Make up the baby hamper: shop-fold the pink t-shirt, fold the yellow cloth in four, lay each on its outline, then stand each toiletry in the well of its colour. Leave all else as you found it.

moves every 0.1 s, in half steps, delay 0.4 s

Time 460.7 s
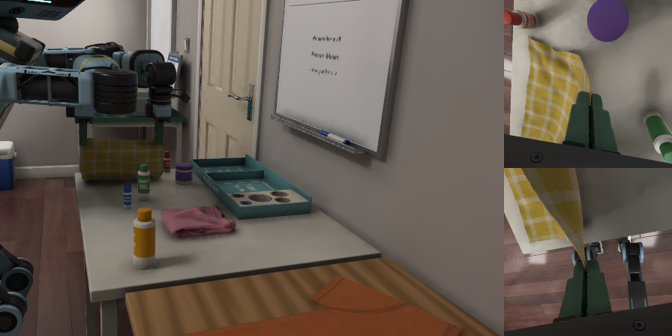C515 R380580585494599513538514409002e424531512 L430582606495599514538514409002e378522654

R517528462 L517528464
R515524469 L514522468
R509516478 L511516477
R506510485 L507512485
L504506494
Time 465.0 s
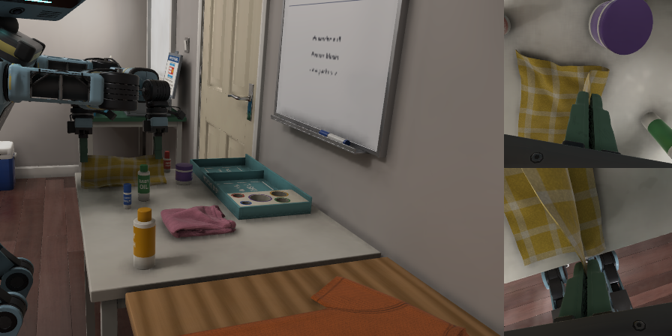C515 R377597593508598480537478410002e417535542 L428597615508598479537478410002e366536677

R494522515 L494522515497500499500
R494522515 L496520512497500499500
R494522515499500498500 L494522513
R494522515497500499500 L494522513497500499500
R496520512 L496520512
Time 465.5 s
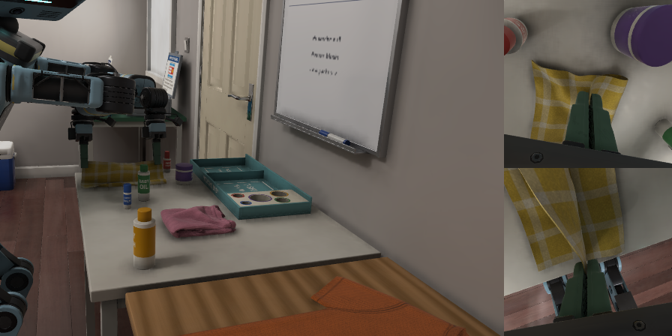C515 R375603599510596475536473411002e413538550 L426604620510596475537473411002e361541683

R497518510 L498518511
R496516508498500501500 L499516509498500501500
R496512506497500499500 L498510505497500499500
R499508504 L499506503
hold
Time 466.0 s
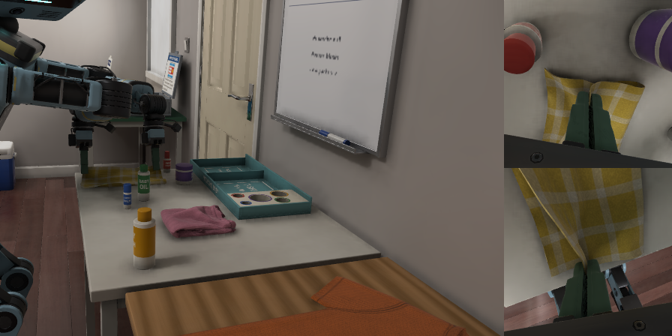C515 R374609602511596473536471411002e410542554 L424610624511596473536470412002e358544685

R500500500 L500502500
L500500500
hold
R500500500500500500506 L500500500500500500506
R499500503 L501500502501500502500
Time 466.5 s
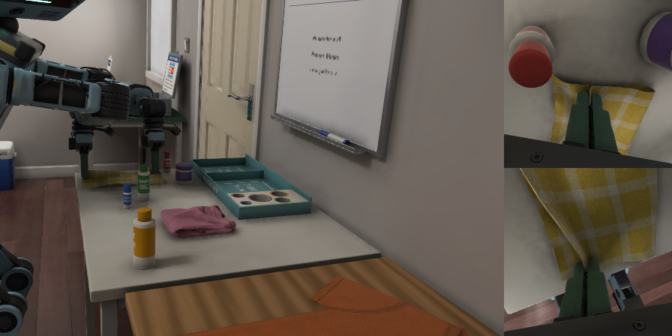C515 R374612604512595472536470412002e408543556 L424612625512595472536469412002e356546686

R499500503503500501507 L499500504503500501510
R498500505503498503500 L498500505504500501500
R496502508503498503506 L496502506505500502506
R496502508504500501500 L496502508
R496502508504500501507 L497502510503500501507
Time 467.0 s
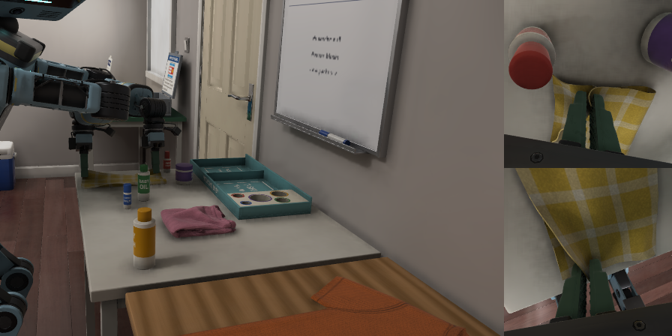C515 R373612604512595472536470412012e408543556 L424612625511595472536470412012e356546686

R496502508503500503500 L497502510505500502500
R495502510505500502500 L496502508505500502500
R497502510508500504500 L496504508508500504500
R497502510510500505500e507498489 L495504510512500504500
R497502510513500506500 L497504510515500506500
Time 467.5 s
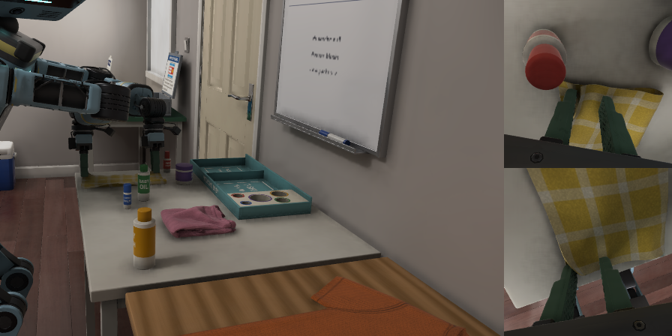C515 R373612606510596476537473411026e408544556 L423613627510596475537473411026e356545686

R497502510515500506500 L498502511513500506500
R498504511513500506500 L495504510513500506500
R498502511512502504500 L495502510512500504500
R498502511510502503500 L495502510510500503500
R496502512507500502500 L496502512507500502500
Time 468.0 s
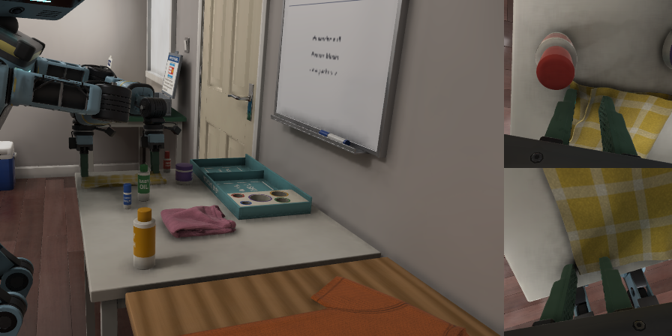C515 R371613609506599485538483409026e409544554 L422614630506599485537484409026e358543685

R496502512505500502500 L496504512505500502500
R496502512 L496502512503500503500
R497502510504500501500 L496502508503500503500
R498500507505500502500 L496500506504500501500
R499496503 L497496503
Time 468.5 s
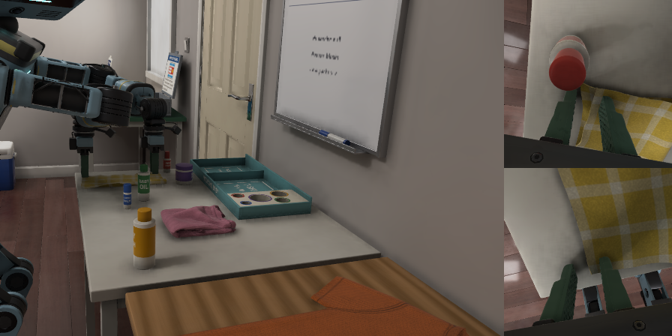C515 R371613612503600493538493408026e410546551 L421614633503600494538493408026e360542683

R500490500 L501490502
R500482500 L500482500
R502476499 L497476499
R501474497 L497472499
R501472497 L499472498
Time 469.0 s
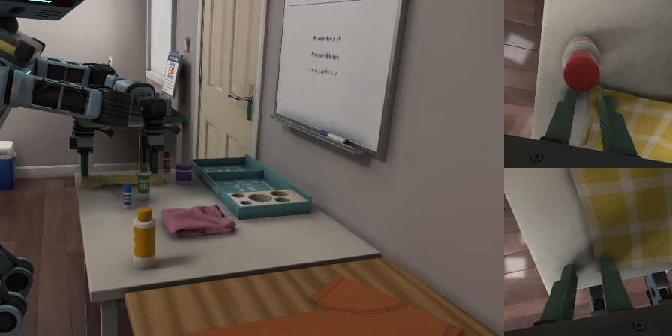C515 R370613613501600496538496408026e410547551 L420614635502600497538496407026e360541683

R503466490 L499466496
R507462483500498500503e512472487 L498462494501500502503
R510458475 L499458490
R513456470500500500503 L499458485500500500500
R512464473 L498466488
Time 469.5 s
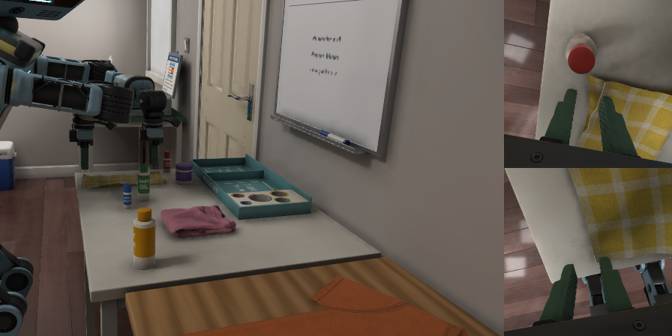C515 R370607613501600496538496408026e411544551 L420608634502600496538496408026e360538684

R508476480 L499476492
R503488490 L501488496
L499496498
hold
R500500500
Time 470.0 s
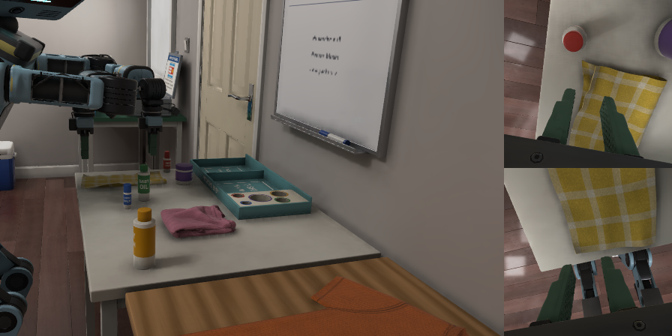C515 R373596606501600497539497408030e415537545 L419597632501600497538496408029e360533684

R499500498500498500500 L500500500500498500500
R501500496504488499500 L497500499497490499500
R504500494506478498500 L495500498494480500503
R508500487506474500500 L490498497492474501500e489496512
R511502482508472499500 L485496494491472499500
R512502475508472499500 L479496495493474498500
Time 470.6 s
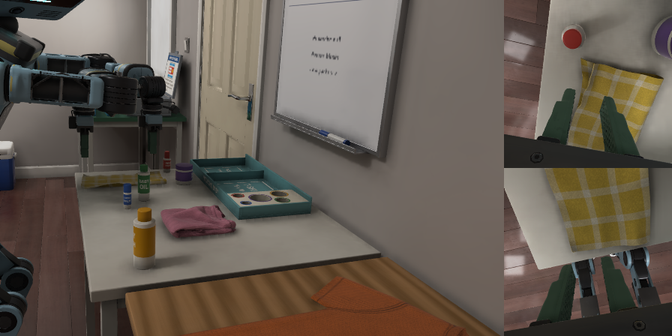C515 R373595605501600497540497408030e416536544 L419596631501600496539496408029e361532684

R513502470506472500500 L476496491494474500500
R514502468506472500500e517492452 L473496490494474500500
R516502467508472499500 L471496491494474500500
R516502467508472499500 L467496490491474499500
R515502469506472500503 L466496488491474499500
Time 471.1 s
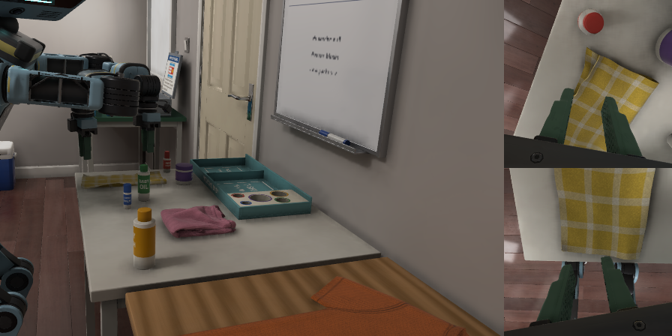C515 R375595601502600504561502421030e419537537 L415595630504599490560490420032e357532688

R512502473507472502500 L467496490494474500500
R510502475506474500500 L468496488494474500500
R508504480508474499500 L468498488492474501500
R506502487508472499500 L468498488492474501500
R502502493506472498500 L468502486492474503500
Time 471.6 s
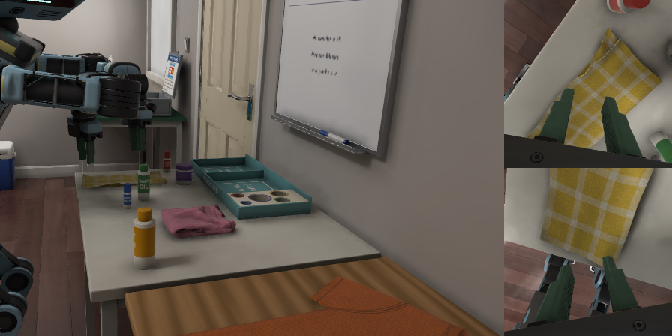C515 R380595592500599511580506440033e423536524 L407594627508599485577485438032e352533693

R501504497503472497500 L466504482493472505500
R501506497502474495500 L464506481493472505500
R501504497504474494500 L460508478493472505500
R501504497505472496500e500490494 L457510475494472506500
R501506497503472497500 L457512473494472506500
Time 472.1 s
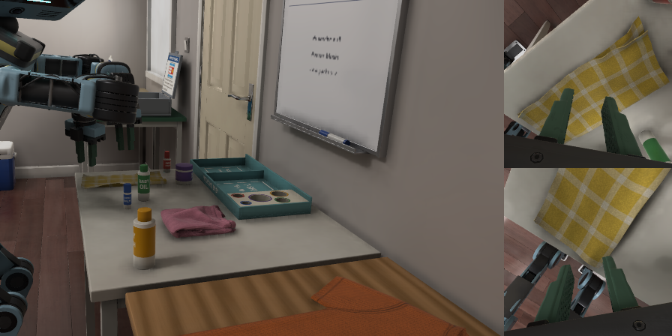C515 R381596588498599517593508463033e424537515 L398594624511598481590482460032e347534696

R499508498502474495500 L457512473491472505500e496508499
R499508498502474495500 L457514473491472505500
R497506499505472496500 L459512472493472505500
R499506498505472496500 L459514472494474506500
R499506498502472495500 L463512473494474506500
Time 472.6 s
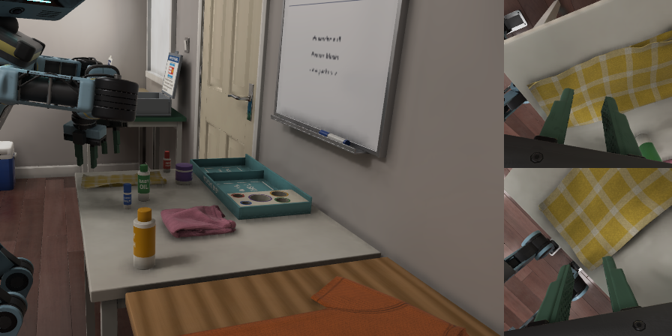C515 R381598587497598519599505488033e424535513 L387596617512597478598485486032e344537697

R499506498502474495500 L466512476494472506500
R500504500504474494500 L472512480493472505500
R499504498505472496500 L477510483491472505500
R500504500503472497500 L485506488491472505500
R500502500502476495500 L491504493493474505500
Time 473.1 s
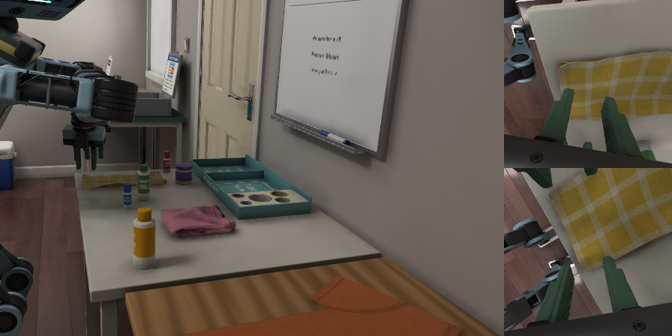C515 R381600587497598521599500514033e424536511 L377599610513596475599490513032e344542697

R500500500501484497500 L495502498497484503500
L497500499
R500500500500500500500
L500500500500500500500
hold
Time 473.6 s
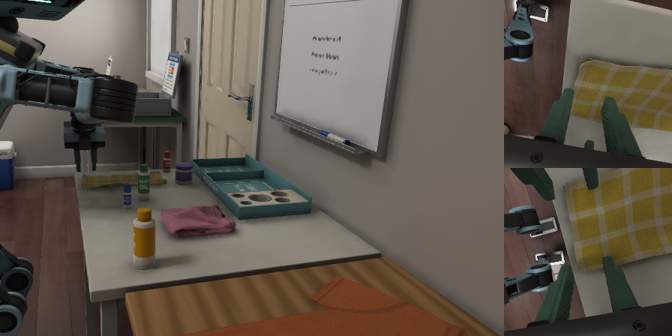C515 R381600587495597523593496537033e424536510 L372601607515595473593496537032e343547696

hold
R500504500 L502504499
R500508500 L502508499
R498514501 L500514500e500500500
R498518501 L500518500
R498524501 L500522500
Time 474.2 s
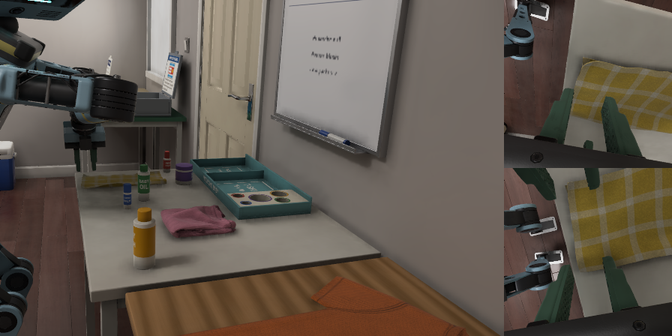C515 R381600587495597523592496538033e424535510 L372601607515595473592496538032e343547696

R499528498 L500526500
R499528498 L500528500
R498526501 L500528500
R498524501e499508504 L499524498
R498522501 L499520498
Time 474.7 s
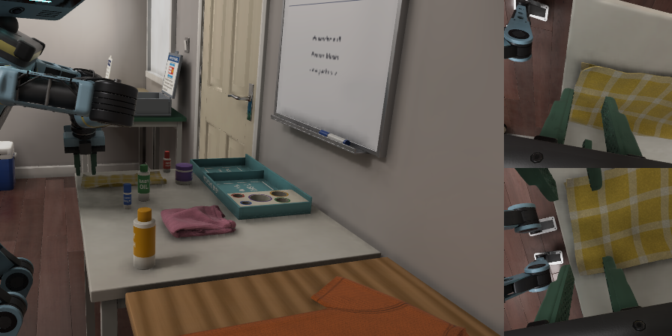C515 R380604587495597523592496538033e424538510 L372605606515595473592496538032e343549696

R500516500 L500516500
R499510498 L500510500
L500504500
R500502500
hold
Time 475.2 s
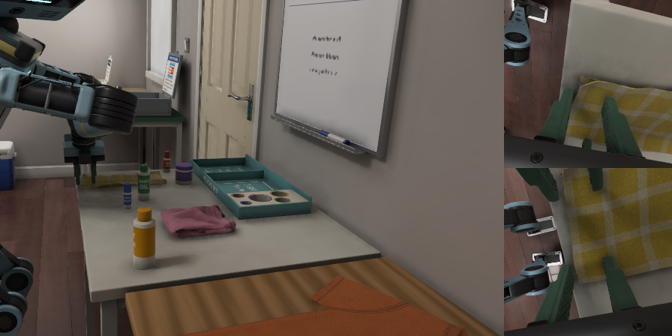C515 R380611587495597523592496538033e423542511 L372612606515595473592496538032e342553695

hold
L500502500
R500502500
R501504502 L502504499
R499504503 L502504499
R498504501 L501506497
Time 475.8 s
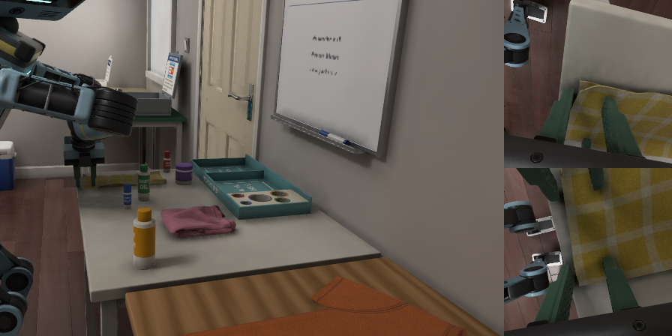C515 R380613587495597522592496538033e423543511 L372613606515595473592496538032e342554695

R500506500
R501506502 L500504500
R501506502 L500506500
hold
R500506500
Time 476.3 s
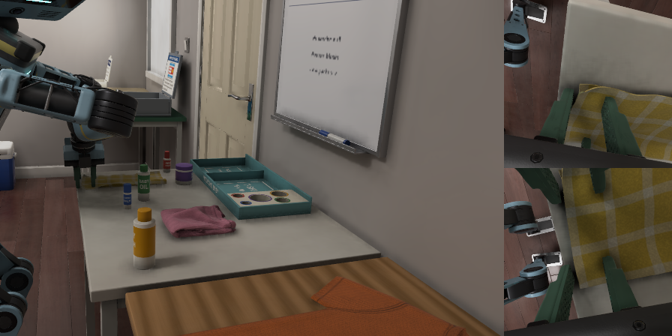C515 R380614587495597523592496538033e423543511 L372614606515595473592496538032e342554695

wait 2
R500506500498500501497 L502504499501500502497
R503506501 L503504501
R505506502500500500495 L503504501500500500496
L505504502
R503504501500500500496 L505506502500500500497
